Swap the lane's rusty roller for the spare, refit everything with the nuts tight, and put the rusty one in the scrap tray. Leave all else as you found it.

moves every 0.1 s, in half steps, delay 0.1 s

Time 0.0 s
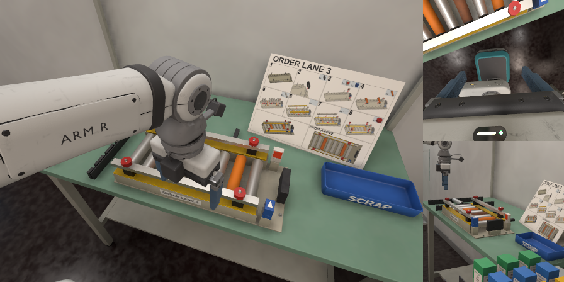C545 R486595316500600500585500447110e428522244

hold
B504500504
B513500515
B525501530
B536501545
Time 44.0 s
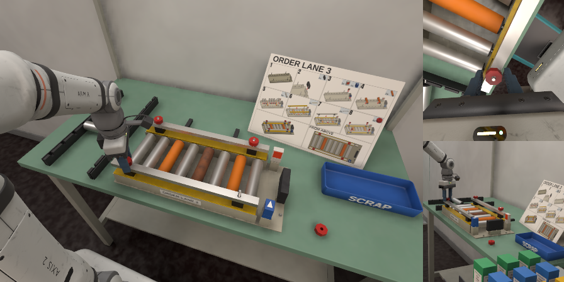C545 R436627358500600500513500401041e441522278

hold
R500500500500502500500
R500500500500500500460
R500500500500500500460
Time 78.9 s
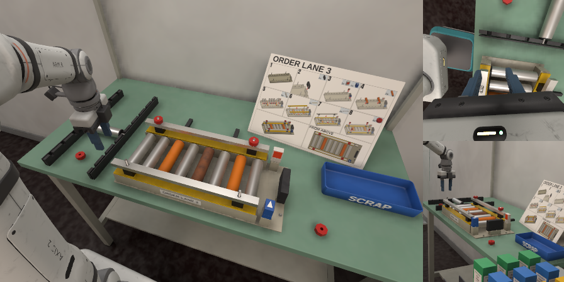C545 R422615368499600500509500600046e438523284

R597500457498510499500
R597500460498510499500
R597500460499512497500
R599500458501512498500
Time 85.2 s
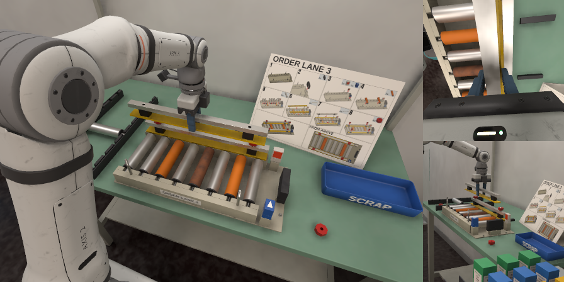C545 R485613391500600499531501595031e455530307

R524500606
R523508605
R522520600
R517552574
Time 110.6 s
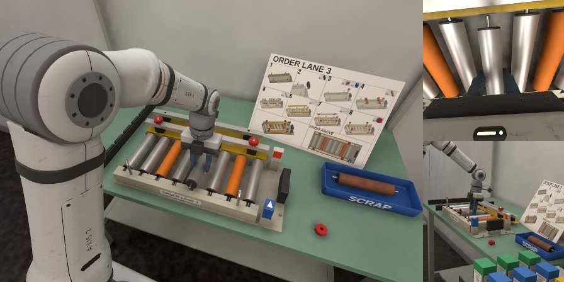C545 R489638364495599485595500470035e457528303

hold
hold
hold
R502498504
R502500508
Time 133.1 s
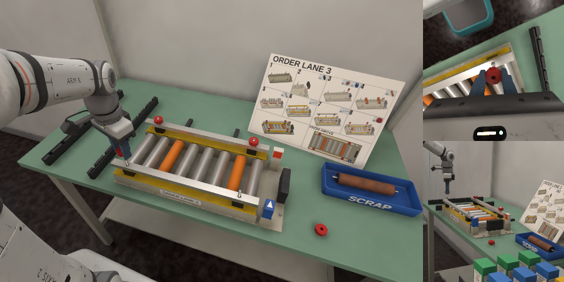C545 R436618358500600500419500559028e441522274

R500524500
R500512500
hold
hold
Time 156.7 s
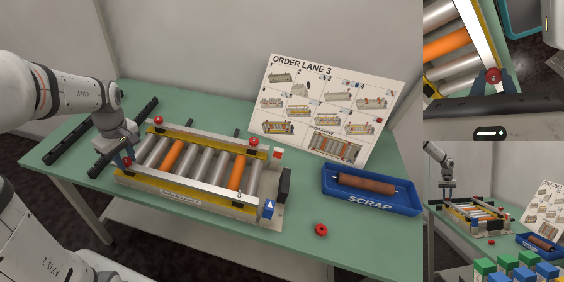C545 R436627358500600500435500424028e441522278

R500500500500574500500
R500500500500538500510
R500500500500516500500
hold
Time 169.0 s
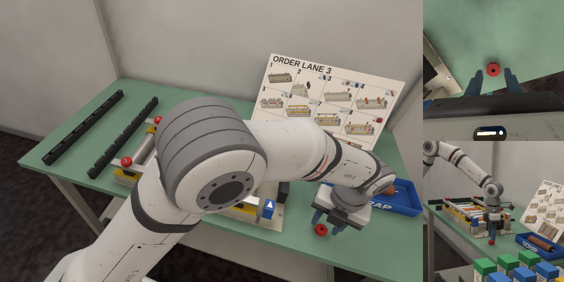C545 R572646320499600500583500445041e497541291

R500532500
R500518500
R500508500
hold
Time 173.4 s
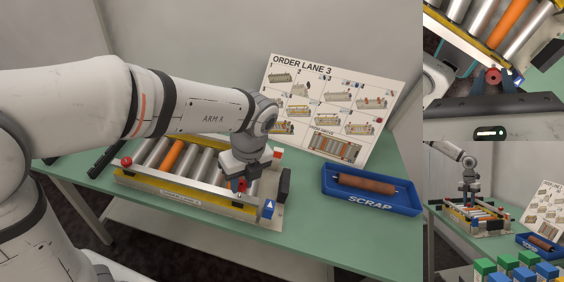C545 R516620333500600500592500539028e451523279

R500512500
hold
hold
hold
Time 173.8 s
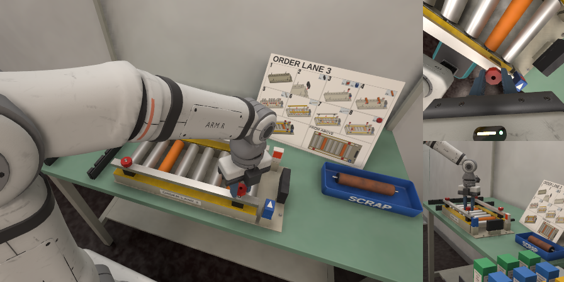C545 R516622333500600500592500539028e452523280

R500506500
R500514500
R500518500
R500516500500506500500
R500510500500546500500
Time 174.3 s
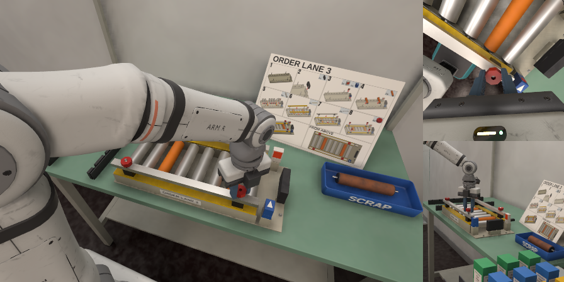C545 R516625333500600500592500539028e453523281

R500504500500588500500
R500502500500608500500
R500502500500612500500
R500502500501614498500
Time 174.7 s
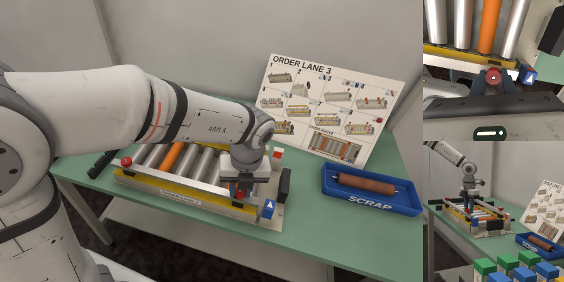C545 R516626333500600500599500488028e453523281

R500502500500614500500
R500502500500614500500
R500502500500614500500
R500502500500614500500
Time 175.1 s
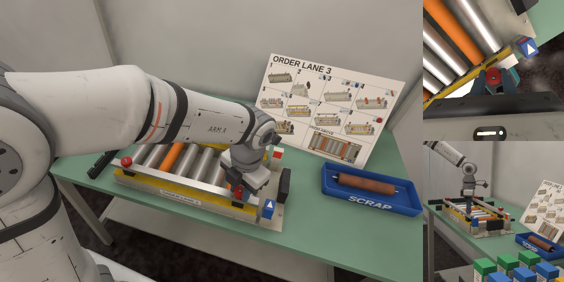C545 R516626333500600500550500414028e453523281

R500502500498614499500
R500502500500614500500
R500502500500614500500
R500502500498614499500
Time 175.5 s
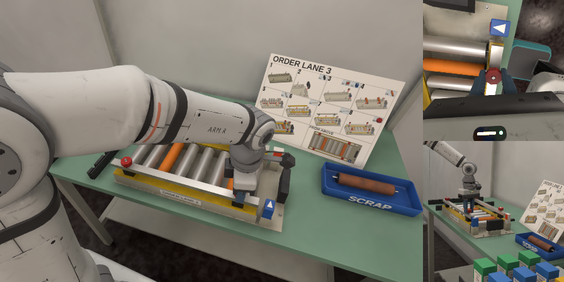C545 R516626333500600501481500402028e453523281

R500502500500614500500
R500502500500614500500
R500502500500614500500
R500502500500614500500
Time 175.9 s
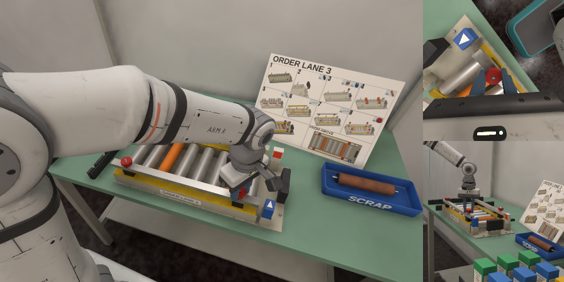C545 R516626333500600500415500448028e453523281

R500502500500614500500
R500502500500614500500
R500502500500608500500
R502502501500576500500
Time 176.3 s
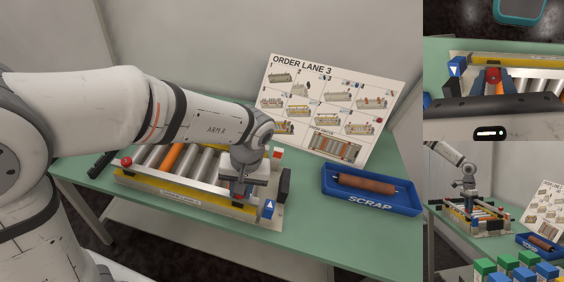C545 R516626333500600500407500537028e453523281

R502502501500540500510
R502502501500516500500
R502502501500506500500
hold
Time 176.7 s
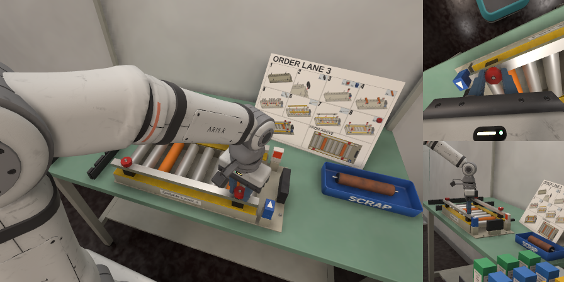C545 R516626333500600500420500560038e453523281

R498500499500492500500
R498500499500454500500
R500500500500412500500
R500498500500392500500
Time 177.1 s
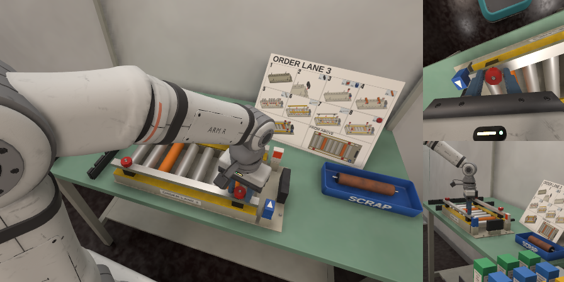C545 R516626333500600500409500541038e453523281

R500498500500386500500
R500500500500386500500
R500500500500386500500
R500500500500386500500
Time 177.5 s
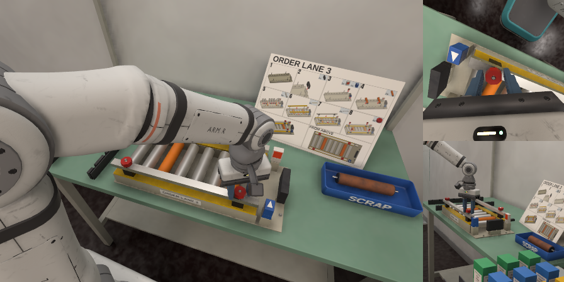C545 R516626333500600500404500471038e453523281

R500498500500386500500
R500500500499388502500
R500500500499388502500
R500500500500386500500
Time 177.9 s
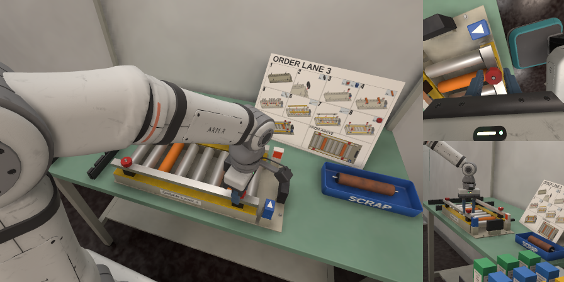C545 R516626333500600500457500410038e453523281

R500498500500386500500
R500500500500386500500
R500500500500386500500
R498500499500386500500
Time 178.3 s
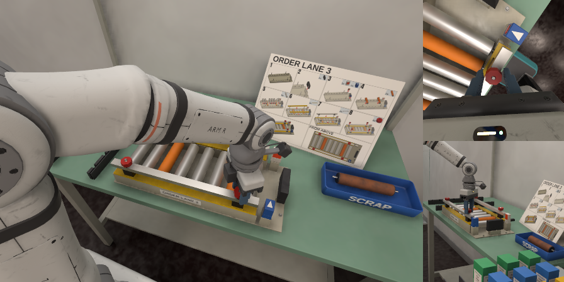C545 R516626333500600500548500412038e453523281

R500498500500386500500
R500500500500386500500
R500500500500386500500
R500500500500388500500
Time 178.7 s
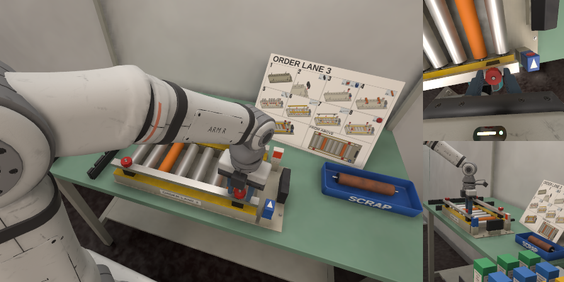C545 R516626333500600500597500477038e453523281

R500498500500388500500
R500500500500386500500
R500500500500386500500
R500500500500386500500
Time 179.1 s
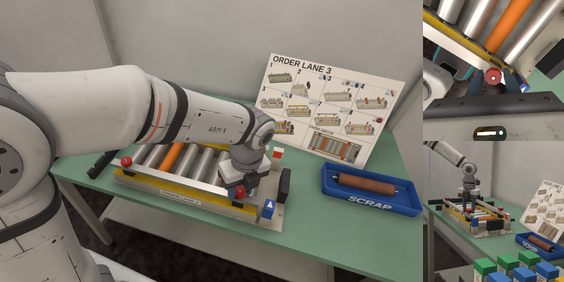C545 R516626333500600500588500547038e453523281

R500498500500386500500
R500498500501386498500
R500500500501392498500
R500500500500426500500
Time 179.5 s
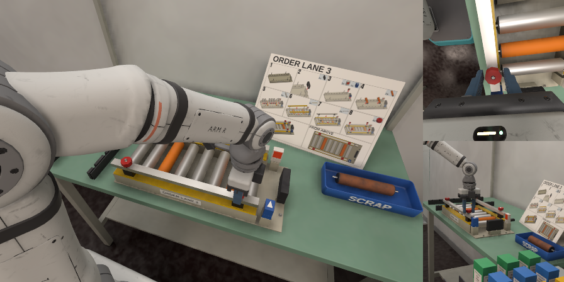C545 R516626333500600500514500599038e453523281

R500500500500462500461
R500500500500484500500
hold
hold
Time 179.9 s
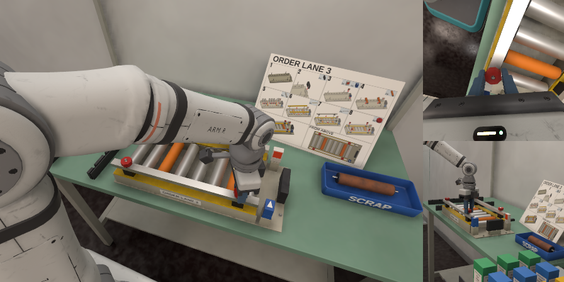C545 R516626333500600500487500599029e453523281

hold
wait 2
R500500500500546500500
R500500500500592500500
R500500500500612500500
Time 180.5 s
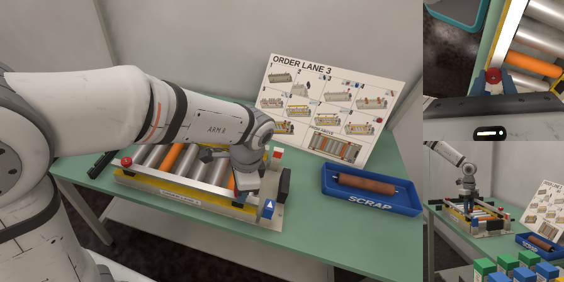C545 R516626333500600500499500600028e453523281

R500500500500614500500
R500500500500614500500
R500500500500614500500
R500500500500614500500
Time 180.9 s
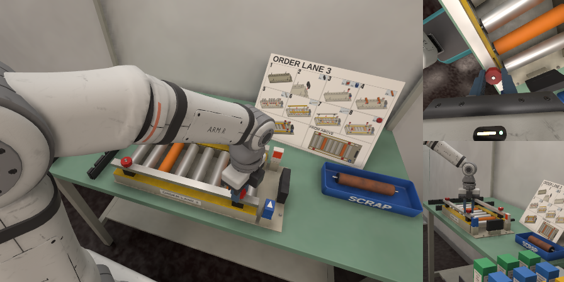C545 R516626333500600500580500561028e453523281

R500500500500614500500
R500500500500614500500
R500500500500614500500
R500500500500614500500
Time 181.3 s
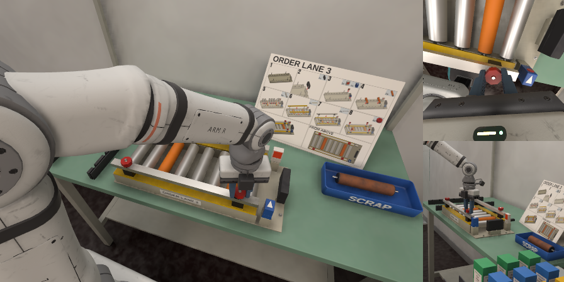C545 R516626333500600500600500492028e453523281

R500500500500614500500
R500500500500614500500
R500500500500614500500
R500500500500614500500
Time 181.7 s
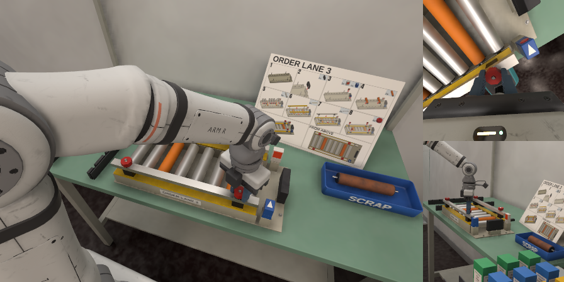C545 R516626333500600500552500415028e453523281

R500500500500614500500
R500500500500614500500
R500500500500614500500
R500500500500614500500
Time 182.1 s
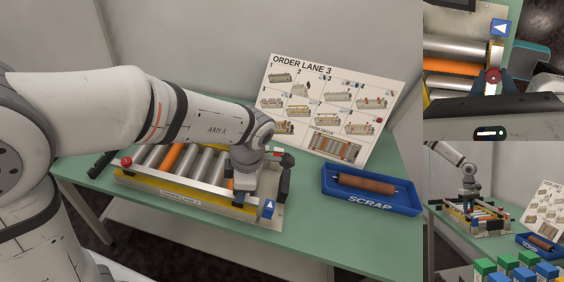C545 R516626333500600500482500402028e453523281

R500500500500614500500
R500500500500614500500
R500500500500614500500
R500500500500614500500
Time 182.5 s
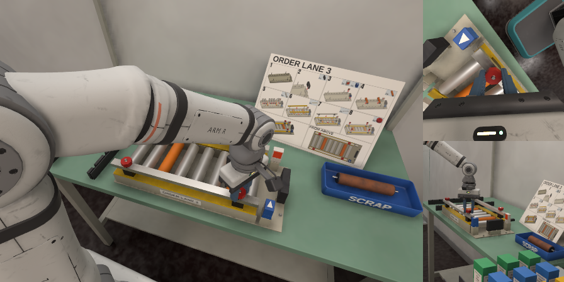C545 R516626333500600500415500447028e453523281

R500500500500614500500
R500500500500614500500
R500500500500608500500
R500500500500576500500
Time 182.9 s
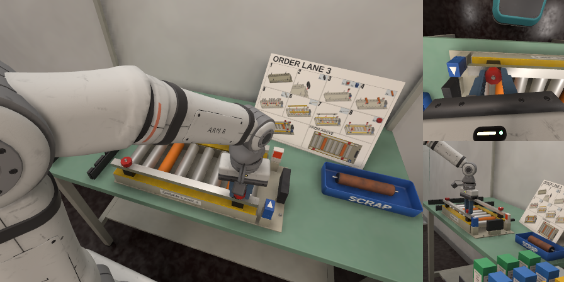C545 R516626333500600500404500528028e453523281

R500500500500538500510
R500500500500514500500
hold
hold
